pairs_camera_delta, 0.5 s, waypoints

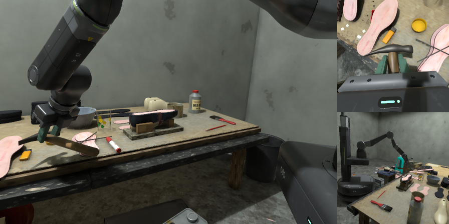R -375 76 604, -54 75 38, 42 -16 89, 28. Camera 319, 3 -97 -24

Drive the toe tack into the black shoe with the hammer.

position x=+70 y=-92 z=+11 rotation rx=-12.5 ry=+3.5 rz=+10.1 grip=-28
